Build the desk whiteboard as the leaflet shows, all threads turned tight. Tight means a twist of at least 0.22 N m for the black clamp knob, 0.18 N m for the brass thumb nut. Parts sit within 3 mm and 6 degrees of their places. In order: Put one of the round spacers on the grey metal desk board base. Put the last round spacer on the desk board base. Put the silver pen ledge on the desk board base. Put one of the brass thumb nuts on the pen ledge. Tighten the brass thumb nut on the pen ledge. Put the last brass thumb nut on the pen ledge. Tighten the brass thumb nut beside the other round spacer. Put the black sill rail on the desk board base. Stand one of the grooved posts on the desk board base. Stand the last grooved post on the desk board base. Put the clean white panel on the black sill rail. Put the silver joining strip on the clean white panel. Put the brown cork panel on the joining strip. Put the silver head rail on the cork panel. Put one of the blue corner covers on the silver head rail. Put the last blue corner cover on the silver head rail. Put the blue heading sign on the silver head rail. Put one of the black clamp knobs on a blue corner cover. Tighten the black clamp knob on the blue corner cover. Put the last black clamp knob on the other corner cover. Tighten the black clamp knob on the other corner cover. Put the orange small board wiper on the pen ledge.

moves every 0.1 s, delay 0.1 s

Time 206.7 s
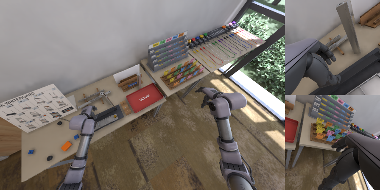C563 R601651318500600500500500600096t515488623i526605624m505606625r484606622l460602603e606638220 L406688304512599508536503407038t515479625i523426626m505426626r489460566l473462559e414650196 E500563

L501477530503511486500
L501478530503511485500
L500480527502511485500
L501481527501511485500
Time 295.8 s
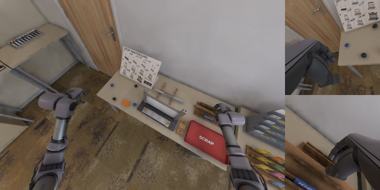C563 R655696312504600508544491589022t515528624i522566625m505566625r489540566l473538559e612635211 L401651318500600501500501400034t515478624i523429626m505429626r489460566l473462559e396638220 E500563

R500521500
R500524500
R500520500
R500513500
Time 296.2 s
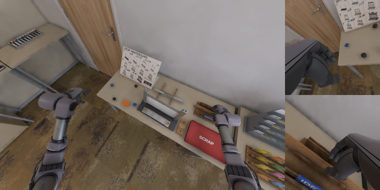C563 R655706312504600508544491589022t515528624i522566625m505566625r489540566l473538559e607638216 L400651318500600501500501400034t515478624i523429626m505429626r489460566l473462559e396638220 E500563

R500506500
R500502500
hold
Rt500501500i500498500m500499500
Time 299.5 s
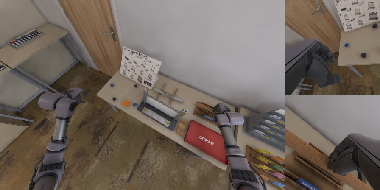C563 R651694312505600508545491589000t515540624i521553626m505553624r488542556l472539551e612635211 L401651318500600501500501400034t515478624i523429626m505429626r489460566l473462559e396638220 E500563

R466465502
R465462502
R465463502
R463462502500501501500
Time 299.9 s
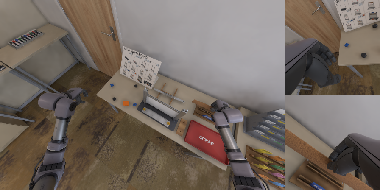C563 R637678312505600508545491589000t515540624i521553626m505553624r488542556l472539551e613635206 L401651318500600501500501400034t515478624i523429626m505429626r489460566l473462559e396638220 E500563

R464463502
R465462503
R465462503
R464462503499500500500
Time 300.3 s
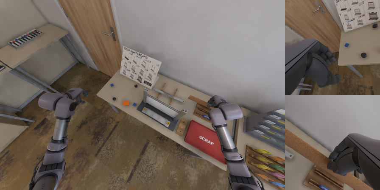C563 R621662313505600508546491588000t515540624i521553626m505553624r488542556l472539551e611637207 L401651318500600501500501400034t515478624i523429626m505429626r489460566l473462559e396638220 E500563

R463462503
R463462503
R465463503500501500500
R467466503
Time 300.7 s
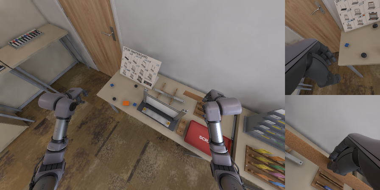C563 R605645314505600508547491588000t515540624i521553626m505553624r488542556l472539551e597644219 L400651318500600501500501400034t515478624i523429626m505429626r489460566l473462559e396638220 E500563

R474474502
R484484502
R493492501
hold
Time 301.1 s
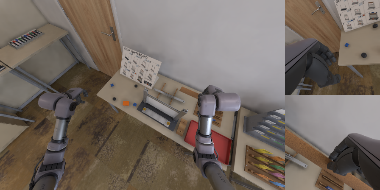C563 R596635315505600508547490588000t515540624i521553626m505553624r488542556l472539551e581647232 L401651318500600501500501400034t515478624i523429626m505429626r489460566l473462559e396638220 E500563

R500500500499500501500
hold
R500499500500500500500t505526488i499482492r500501500l500501500
hold
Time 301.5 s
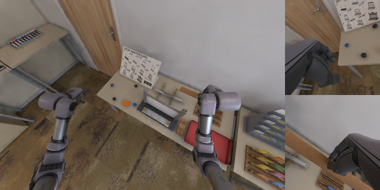C563 R596635315504600507548492588000t515540624i521553626m505553624r488542556l472539551e580647233 L401651318500600501500501400034t515478624i523429626m505429626r489460566l473462559e396638220 E500563

B500501500
B502508500
B504521500
B507535500
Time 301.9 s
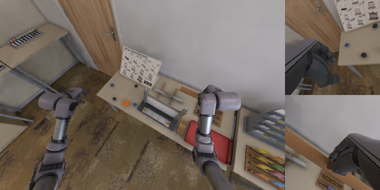C563 R596635315505600507547491588000t515540624i521553626m505553624r488543556l472540551e580647233 L401651317500600501500501400034t515478624i523429626m505429626r489460566l473462559e397638219 E500563

B509546500
R498501501 B511554500
B512557500
B512556500
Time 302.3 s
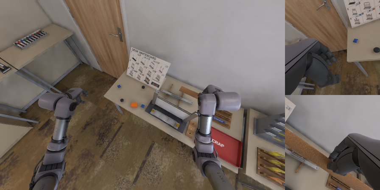C563 R596635315504600507547491588000t515540624i521553626m505553624r488543556l472540551e583647232 L401651318500600501500501400034t515478624i523429626m505429626r489460566l473462559e399638219 E500563

B510553500
B508544500
B506532500
B504518500
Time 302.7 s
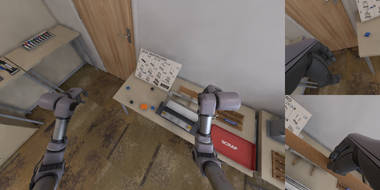C563 R595636315504600507547492588000t515540624i521553626m505553624r488543556l472540551e582647233 L400651318500600501500501400034t515478624i523429626m505429626r489460566l473462559e398638219 E500563

hold
hold
hold
hold
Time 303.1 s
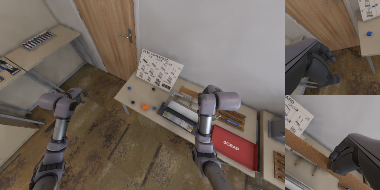C563 R596635315505600507547491588000t515540624i521553626m505553624r488543556l472540551e580647233 L401651318500600501500501400034t515478624i523429626m505429626r489460566l473462559e396638220 E500563

hold
hold
hold
R501500507
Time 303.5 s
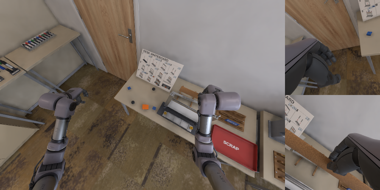C563 R596635315504600507547491588000t515540624i521553626m505553624r488543556l472540551e580647233 L401651318500600501500501400034t515478624i523429626m505429626r489460566l473462559e396638220 E500563

R501500514
R501500520
R500499521
R496500511500500501500
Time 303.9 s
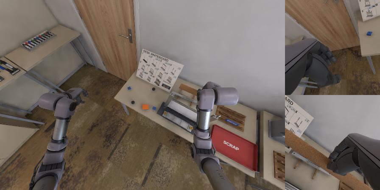C563 R596635321504600507548492588000t515540624i521553626m505553624r488543556l472540551e578646237 L401651318500600501500501400034t515478624i523429626m505429626r489460566l473462559e396638220 E500563

R491500497500500502500
R487500479501501502500
R483501468501501502500
R484502468500500502500
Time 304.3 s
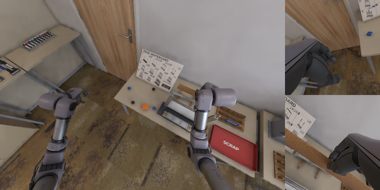C563 R591635317502600508548492587000t515540624i521553626m505553624r488543556l472540551e574647237 L401651318500600501500501400034t515478624i523429626m505429626r489460566l473462559e396638220 E500563

R487503474499500502500
R492506484t504526488m500490495
R497509493
R499506497
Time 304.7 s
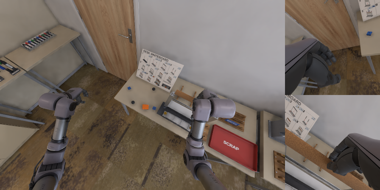C563 R587637308500600508549493587000t515540624i521553626m505553624r488543556l472540551e569651230 L400651318500600501500501400034t515478624i523429626m505429626r489460566l473462559e396638220 E500563

hold
hold
hold
R501502501
R501504502500501499500
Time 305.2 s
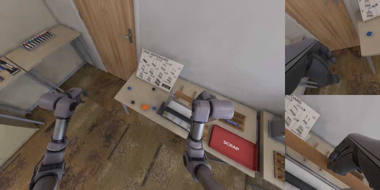C563 R586638307500600507549494587000t515540624i521553626m505553624r488543556l472540551e568651228 L401651318500600501500501400034t515478624i523429626m505429626r489460566l473462559e396638220 E500563

R500503501
hold
hold
hold
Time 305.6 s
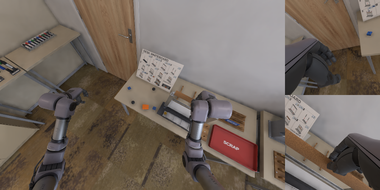C563 R587640308501600507549493587000t515540624i521553626m505553624r488543556l472540551e567651228 L400651318500600501500501400034t515478624i523429626m505429626r489460566l473462559e396638220 E500563

hold
R500502500501499501500
R499503500501499503500
R501503499
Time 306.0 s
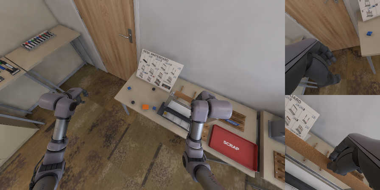C563 R587640308500600508549493587000t515540624i521553626m505553624r488543556l472540551e568652227 L400651318500600501500501400034t515478624i523429626m505429626r489460566l473462559e396638220 E500563

R503503498
R502503499500500499500
R501503499499500498500
R499503500499500498500
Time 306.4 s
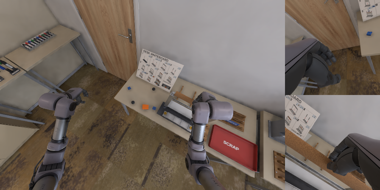C563 R587641307499600508549493587000t515540624i521553626m505553624r488543556l472540551e570652225 L401651318500600501500501400034t515478624i523429626m505429626r489460566l473462559e396638220 E500563

R499504501
R499503501
hold
hold
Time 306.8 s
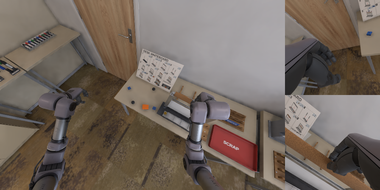C563 R587643307500600507549493587000t515540624i521553626m505553624r488543556l472540551e568652225 L401651318500600501500501400034t515478624i523429626m505429626r489460566l473462559e396638220 E500563

hold
R500506500
R500513500
R500521499
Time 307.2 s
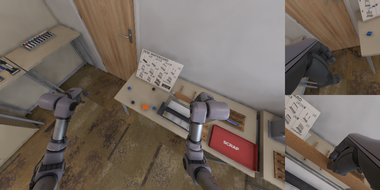C563 R587644307500600507549493587000t515540624i521553626m505553624r488543556l472540551e568652224 L401651318500600501500501400034t515478624i523429626m505429626r489460566l473462559e396638220 E500563

R500525500
R500521500
R500513500
R500509500
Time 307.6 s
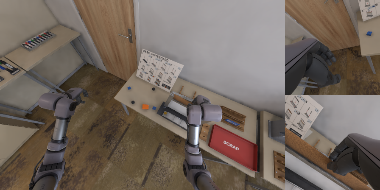C563 R587653307500600507549494587000t515540624i521553626m505553624r488543556l472540551e567654217 L401651318500600501500501400034t515478624i523429626m505429626r489460566l473462559e396638220 E500563

R500507500
R500504500
hold
hold
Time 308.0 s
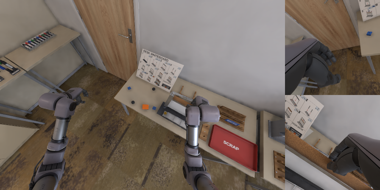C563 R587656307501600508549493587000t515540624i521553626m505553624r488543556l472540551e567654215 L401651318500600501500501400034t515478624i523429626m505429626r489460566l473462559e396638220 E500563

R500502499
hold
Rt502518493i499487495m500493497
Rt501505498i500496499m500498499
Rt500499500i500501500m500501500
hold
Ri500501500m500501500
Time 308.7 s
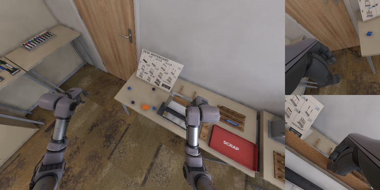C563 R587656307501600508549493587000t515538624i521554626m505553624r488543556l472540551e567654215 L401651318500600501500501400034t515478624i523429626m505429626r489460566l473462559e396638220 E500563

Rt500499500i500501500m500501500
Rt500497500i500503500m500503500
Rt500493500i501511500m500508500r500499503l500499503
Ri501507499m500507500r500498506l501498505
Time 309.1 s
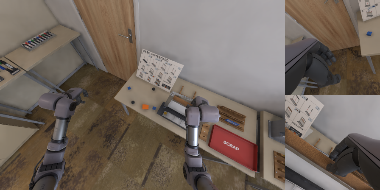C563 R587656307500600507549493587009t515535624i521559626m505558625r488543557l472540551e567654215 L401651318500600501500501400034t515478624i523429626m505429626r489460566l473462559e396638220 E500563

Rt500497500m500504501r500497507l501498506
Rr500498506l500499505
Ri500499500
R500498500r500500502l500500502
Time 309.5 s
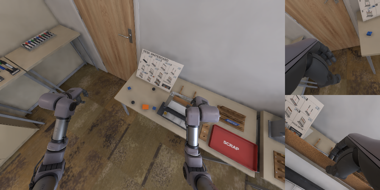C563 R587656307500600507549493587016t515531624i522563625m505562625r489540564l473538558e567654215 L401651318500600501500501400034t515478624i523429626m505429626r489460566l473462559e396638220 E500563

R500491500
R500483500500499500500t500498500i500502500m500502500r500500501
R500473500500495499500t500495500i501506500m500506500
R500466500499492499500t500491500i501509500m500509500
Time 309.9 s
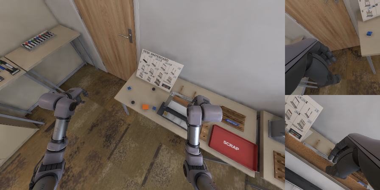C563 R587651307501600507547493588018t515531624i522563625m505563625r489540566l473538559e567654217 L400651318500600501500501400034t515478624i523429626m505429626r489460566l473462559e396638220 E500563

R501460501499488500500t500491500i501509500m500509500
R501457501500483500500
R502461501500482500500
R502471501500482500500
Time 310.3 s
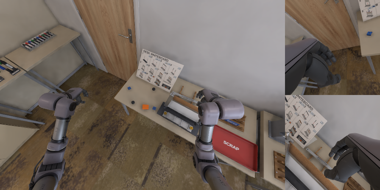C563 R587633308500600508528493596037t515521624i523573625m505573626r489540566l473538559e580649227 L401651318500600501500501400034t515478624i523429626m505429626r489460566l473462559e396638220 E500563

R503483503500482500500
R505496504499482501500
R506509505499482501500
R506515505500483501500
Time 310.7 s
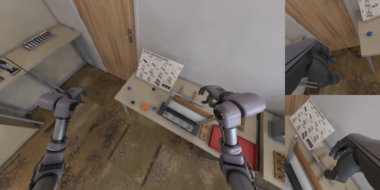C563 R589628309499600506501494600037t515521624i523573625m505573626r489540566l473538559e606637225 L401651318500600501500501400034t515478624i523429626m505429626r489460566l473462559e396638220 E500563

R505518505500486501500
R505518505500488501500
R506521505501486501500
R508523505501484501500
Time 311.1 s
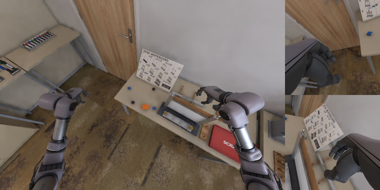C563 R591635311498600505479494598038t515521624i523573625m505573626r489540566l473538559e620627216 L400651318500600501500501400034t515478624i523429626m505429626r489460566l473462559e396638220 E500563

R508523506500482500500
R507521506500482500500
R506520506501482500500
R507518504501483500500
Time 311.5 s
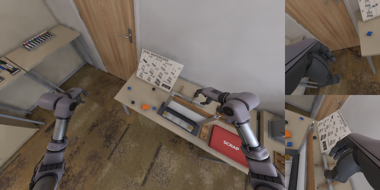C563 R594645313496600504454494588038t515521624i523573625m505573626r489540566l473538559e624623214 L400651318500600501500501400034t515478624i523429626m505429626r489460566l473462559e396638220 E500563

R506517504500482500500
R505516505500482500500
R504516505500482500500
R505516504500482499500
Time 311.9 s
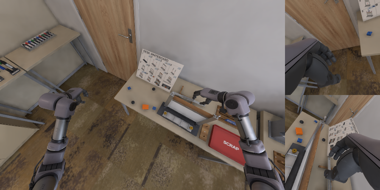C563 R597653315495600504432494573038t515521624i523573625m505573626r489540566l473538559e622624218 L400651318500600501500501400034t515478624i523429626m505429626r489460566l473462559e396638220 E500563

R505515504500482499500
R505515504500482500500
R505515504501482500500
R505515504501483499500
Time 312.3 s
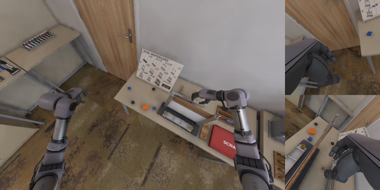C563 R599660317494600503414494551038t515521624i523573625m505573626r489540566l473538559e616627226 L401651318500600501500501400034t515478624i523429626m505429626r489460566l473462559e396638220 E500563

R504513503500485499500
R503510503500488500500
R502505502500493500500
hold
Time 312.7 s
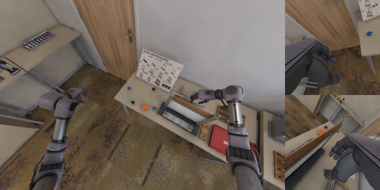C563 R600665318494600502406493532038t515521624i523573625m505573626r489540566l473538559e611629234 L401651318500600501500501400034t515478624i523429626m505429626r489460566l473462559e396638220 E500563

hold
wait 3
R501500499
hold
hold
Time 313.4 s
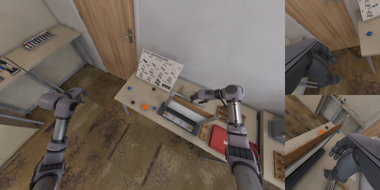C563 R601665318494600502405494532038t515521624i523573625m505573626r489540566l473538559e610629235 L401651318500600501500501400034t515478624i523429626m505429626r489460566l473462559e396638220 E500563

hold
B501499501
B506498509
B516497522
B526496536
